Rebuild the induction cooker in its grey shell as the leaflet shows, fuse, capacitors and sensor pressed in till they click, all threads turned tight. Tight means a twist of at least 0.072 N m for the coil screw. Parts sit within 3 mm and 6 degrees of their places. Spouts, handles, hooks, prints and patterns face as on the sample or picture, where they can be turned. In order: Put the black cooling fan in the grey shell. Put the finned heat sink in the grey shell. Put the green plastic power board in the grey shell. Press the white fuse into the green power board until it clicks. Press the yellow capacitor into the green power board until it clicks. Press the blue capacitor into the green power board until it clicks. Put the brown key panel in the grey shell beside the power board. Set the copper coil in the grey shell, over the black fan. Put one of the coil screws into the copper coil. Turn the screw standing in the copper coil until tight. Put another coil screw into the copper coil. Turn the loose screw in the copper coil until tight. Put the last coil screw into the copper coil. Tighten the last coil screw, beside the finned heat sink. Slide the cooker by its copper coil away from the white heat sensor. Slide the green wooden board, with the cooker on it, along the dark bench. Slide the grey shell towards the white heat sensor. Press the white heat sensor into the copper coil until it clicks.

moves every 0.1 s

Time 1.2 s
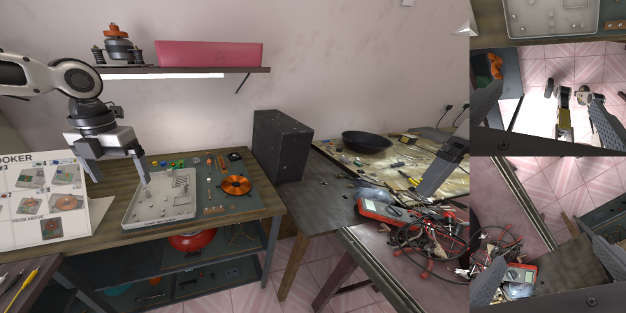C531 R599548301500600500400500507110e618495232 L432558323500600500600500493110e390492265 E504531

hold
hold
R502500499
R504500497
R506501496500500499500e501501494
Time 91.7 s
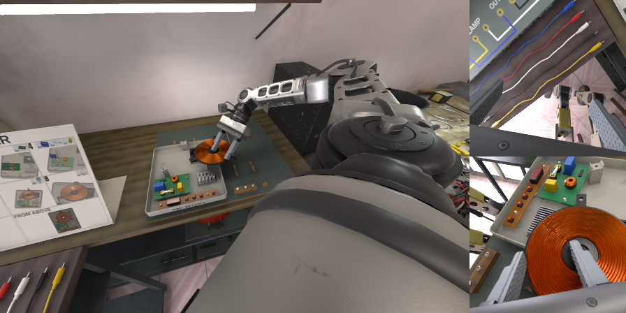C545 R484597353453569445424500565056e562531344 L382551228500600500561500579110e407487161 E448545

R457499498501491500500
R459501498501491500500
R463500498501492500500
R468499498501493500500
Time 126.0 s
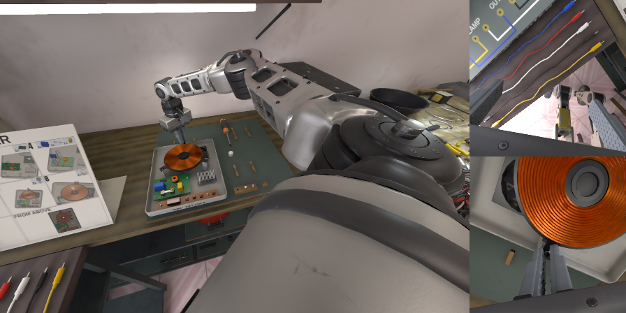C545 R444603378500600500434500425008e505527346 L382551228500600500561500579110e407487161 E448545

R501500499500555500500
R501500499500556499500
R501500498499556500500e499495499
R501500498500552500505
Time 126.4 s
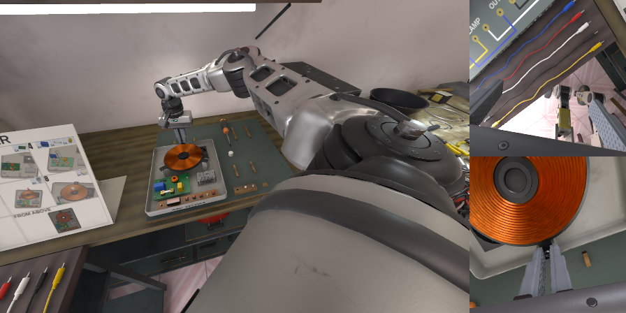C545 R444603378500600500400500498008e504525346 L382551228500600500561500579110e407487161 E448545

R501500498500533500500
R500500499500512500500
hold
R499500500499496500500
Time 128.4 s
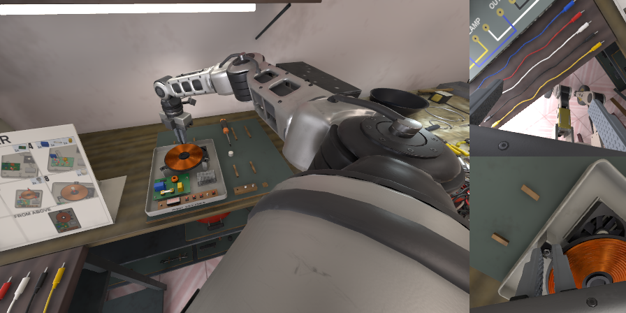C545 R444602378500600500595500467013e506529346 L382551228500600500561500579110e407487161 E448545

R500500500500444500500
R500500500500444500500
R501503500500445500500e499502501
R500504500500449500500
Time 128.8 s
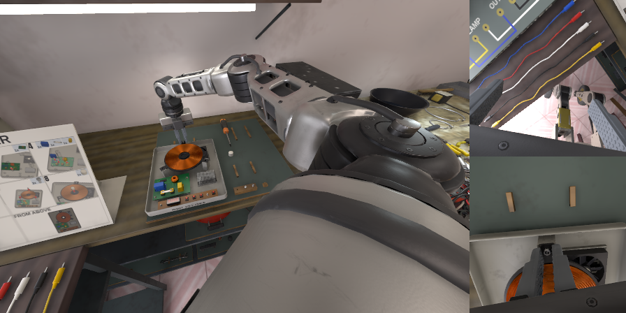C545 R444602378500600500592500540013e506530346 L382551228500600500561500579110e407487161 E448545

R499502500500468500500
R500501500500488500500
hold
hold
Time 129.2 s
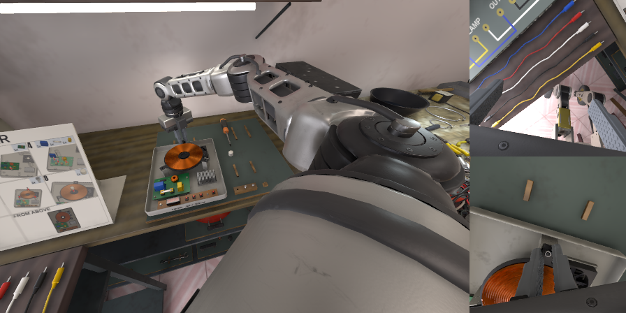C545 R444602378500600500569500572013e506530346 L382551228500600500561500579110e407486161 E448545

R500500500499501500497
hold
R500500500500500500497
hold
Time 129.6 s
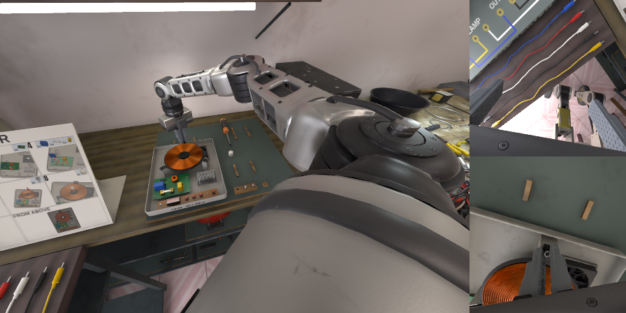C545 R444602378500600500569500572008e506530346 L382551228500600500561500579110e407486161 E448545

R500500500500504500500
R500500500500523500500
R500500500500544500500
R500500500500554500500e499496500
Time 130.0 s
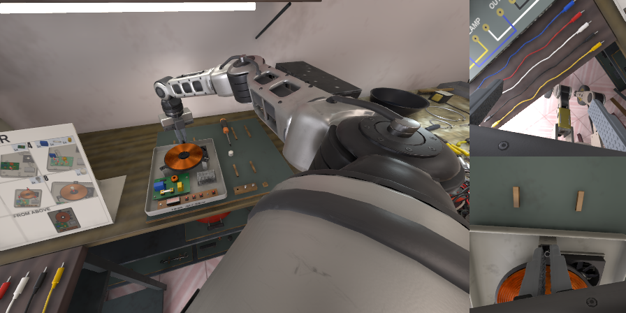C545 R444602378500600500590500544008e506530346 L382551228500600500561500579110e407486161 E448545

R500500500500556500500
R501500500500556500500
R501500500500556500500
R501500500500556499500e499496499
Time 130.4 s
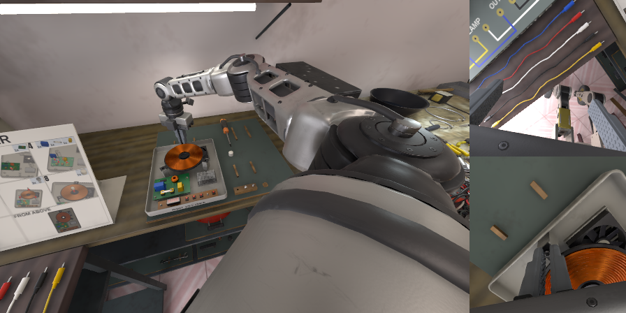C545 R444603378500600500593500463008e506530346 L382551228500600500561500579110e407487161 E448545

R501500500500556499500
R501500500500556500500
R501500500500556500500e500497500
R502500500500557500500
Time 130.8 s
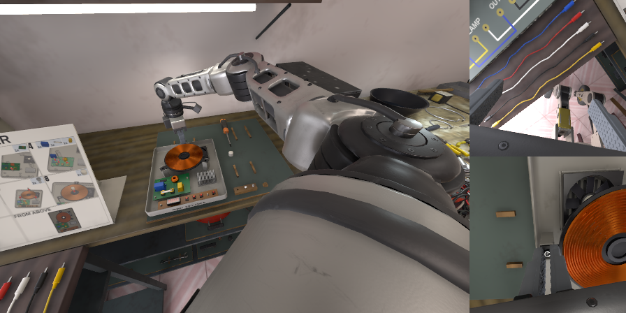C545 R444603378500600500544500410008e506528346 L382551228500600500561500579110e407486161 E448545

R502500500500556499500
R502500499499556499500e499497500
R502501499500556500500
R501501499500556499500
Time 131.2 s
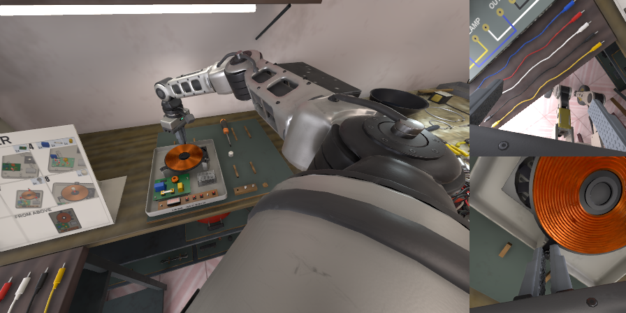C545 R444603378500600500461500408008e506528346 L382552227500600500561500579110e407487161 E448545

R501501499499556499500e497497499 Le501500500
R501501499499555500500
R501501499500555500500
R501501499500556500500e499495499
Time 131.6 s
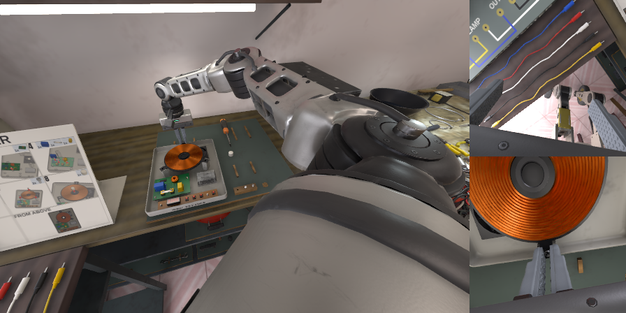C545 R444603379500600500403500477008e505527346 L382551228500600500561500579110e407486161 E448545

R501500499499552500505
R501501498499533500500
R500500499500512500500
R500501499
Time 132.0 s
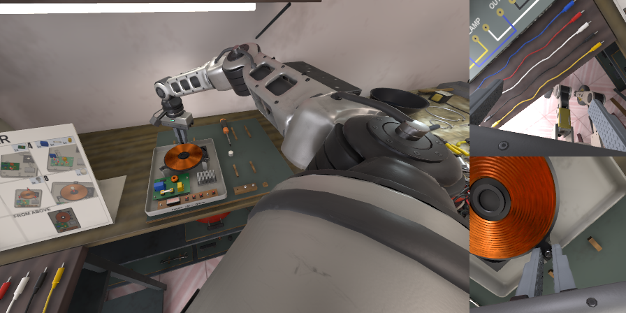C545 R444602378500600500404500528013e504525346 L382551228500600500561500579110e407486161 E448545

R500500499500496500500
R500498499500476500500
R500497500500455500500
R500497501500446500500e500502501
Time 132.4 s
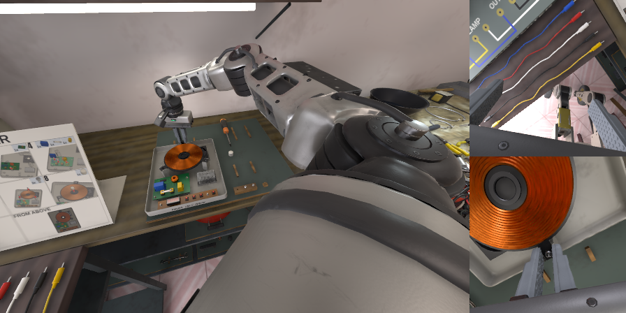C545 R444602378500600500400500493013e505525346 L382551228500600500561500579110e407486161 E448545

R500499501500445500500
R500500500500444500500e498500500
R500501500500444500500
R499499500500444500500
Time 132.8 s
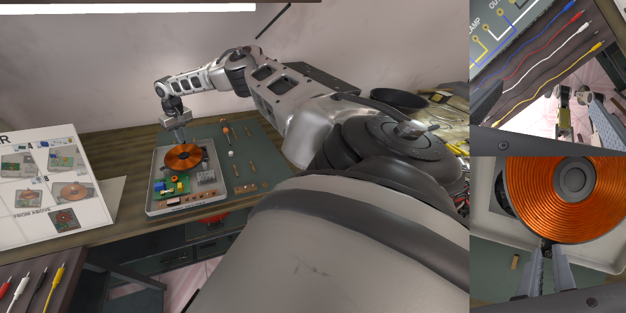C545 R444602378500600500439500421013e505526346 L382551228500600500561500579110e407486161 E448545

R501500500500445500500
R501500500500445500500e500503501
R500500500500444500500
R500500500500444500500
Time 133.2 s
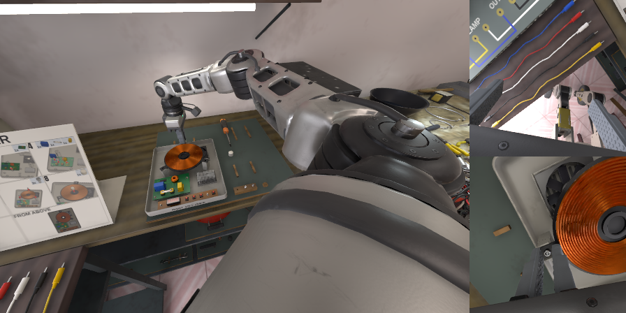C545 R444601378500600500519500402013e506528346 L382551228500600500561500579110e407486161 E448545

R500500500500445500500e500499501
R500500500500445500500
R500500500500444500500
R500501500500444500500
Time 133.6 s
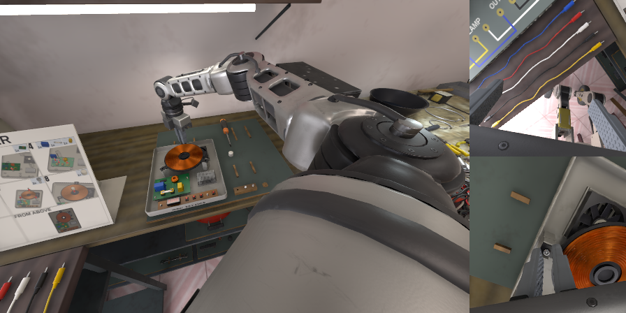C545 R444602378500600500586500449013e506529346 L382551228500600500561500579110e407486161 E448545

R500500500500444500500e501501500
R500500500500444500500
R499500500500445500500
R500503500500445500500e499501500
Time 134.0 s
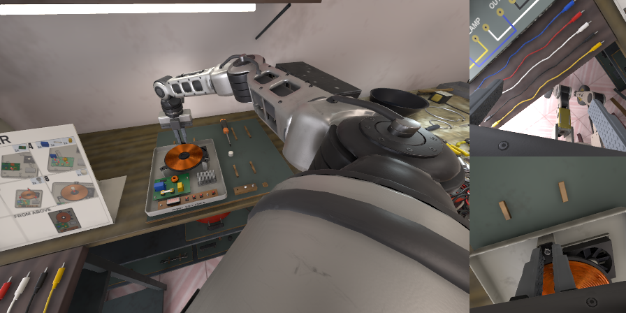C545 R444602378501600500595499530013e506530346 L382551228500600500561500579110e407486161 E448545

R500504500500448501500
R500502500500467501500
hold
hold
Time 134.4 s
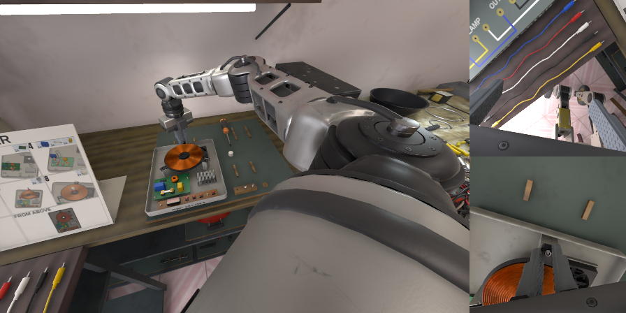C545 R444603378500600500569500572013e507530347 L382551228500600500561500579110e407486161 E448545

hold
R500501501500500500496
hold
R500501500500500500496
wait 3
